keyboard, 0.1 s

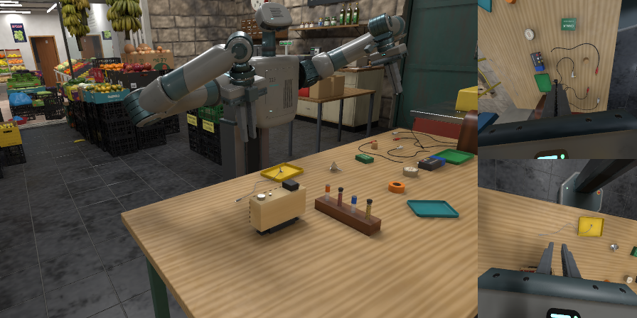R 19 271 941, 7 98 19, 81 -17 56, 20. L 624 207 1301, 34 94 -9, -50 26 82, 3. Base. Camera 479, -1 34 94, 100 4 0

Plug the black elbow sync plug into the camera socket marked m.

L> a4 r24 w2 q2 l1 x3
